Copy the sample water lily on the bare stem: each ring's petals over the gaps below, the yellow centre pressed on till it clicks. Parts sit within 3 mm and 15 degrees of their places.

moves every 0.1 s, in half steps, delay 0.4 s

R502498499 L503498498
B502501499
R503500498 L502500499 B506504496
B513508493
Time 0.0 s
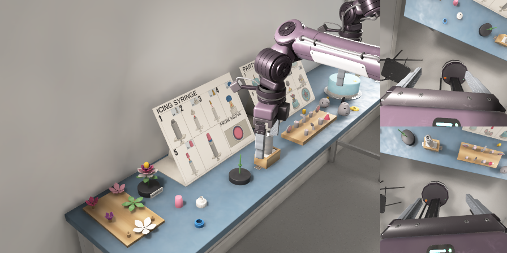C530 R625638566499600500546500589110e700571576 L547642473500600500546500589110e605574423

L497502499 B520513490
B526517486
B531520483
B536523480
B540525478
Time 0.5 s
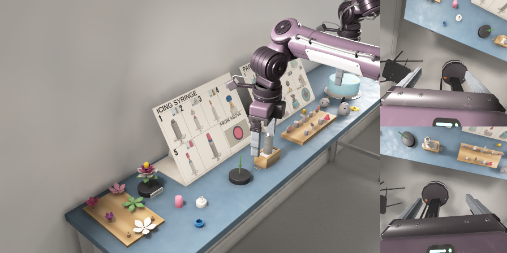C530 R623638567499600500547501588110e698571576 L544641475500600500547500588110e601574424

B544527476
B547529474
B549530473
B550531473
B551531473
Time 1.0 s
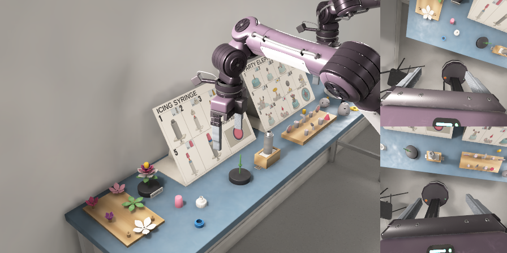C530 R606638570500600500554500584110e684571574 L520642485500600500554500584110e576574429

B550531473
R504498500 B548530473
B546529474
B543527476
B539524479
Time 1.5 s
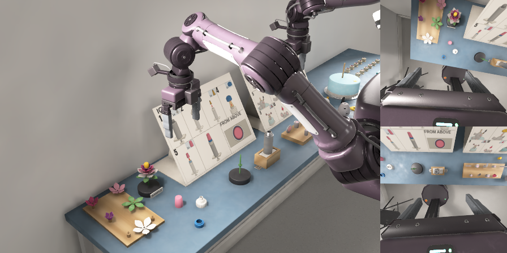C530 R584638577500600500562500578110e662571573 L490642501500600500562500578110e541574440

B534521481
B529519484
B524515487
B518511490
B512508494
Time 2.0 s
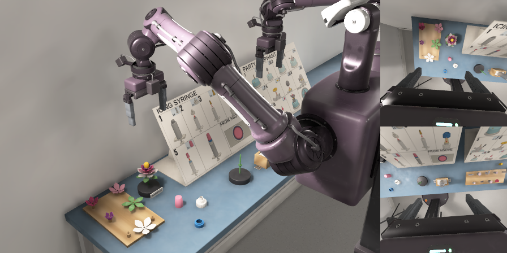C530 R566638586500600500569500572110e643571574 L465642518500600500569500572110e509574453

B505504497
hold
hold
hold
hold
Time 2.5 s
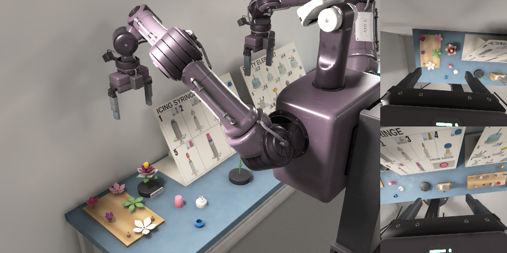C530 R558638590500600500572500569110e634571575 L455642527500600500572500570110e494574460

hold
hold
hold
hold
hold
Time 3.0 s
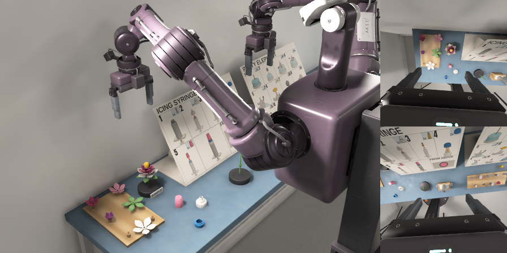C530 R559638590499600500572500569110e634571575 L456642527500600500572500569110e494574461

R503498501
R505498504500502500500
R509496511501504502500
R514492517502506503500 L502500499
R521488522503508505500e516498495
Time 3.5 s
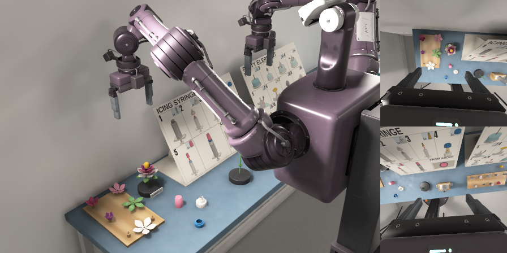C530 R559638590499600500572500569110e634571575 L456642526500600500572500569110e494574461

R528486529503510505500e522496490
R533484533503512505500e525500491
R538484540504514507500e531502492
R542484544504516509500e537504491
R550484544504518509500e540506489
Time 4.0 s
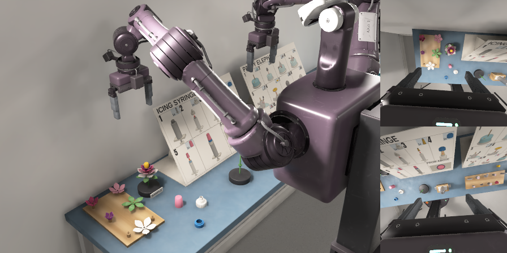C530 R562636594497600502576501565110e637571575 L455642527500600500572500569110e494574461

R555484545504520509500e543510489
R561486547502520511500e546514490
R567490545500520512500e549518488
R571496545499520513500e552522488
R572502542497520514500e553526490
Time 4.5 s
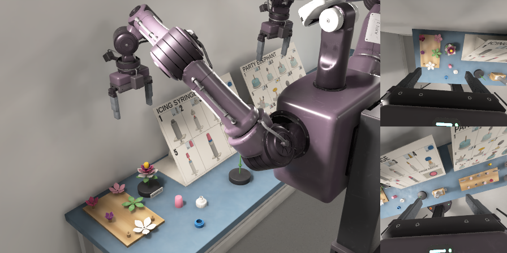C530 R574632606490599506584506553110e648572572 L456642527500600500572500569110e494574461

R573508539498520515500e553532490
R570516536495520515500e552540493
R566526529494518516500e547544496
R560536523492516517500e546550497
R552544519489514516500e542554502
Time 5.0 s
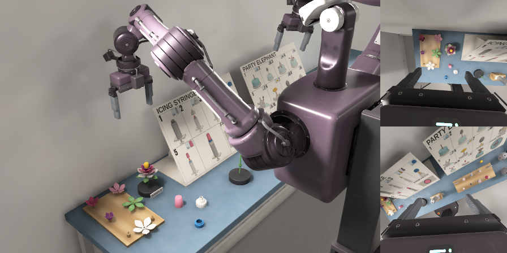C530 R593631619478597507591518536110e664579568 L456642527500600500572500569110e494574461

R542552514489510516500e535556506
R530558509489508516500e531562508
R517564504488504515500e524566515
R503568498485502514500e516566521
R488570493485498514500e507566526
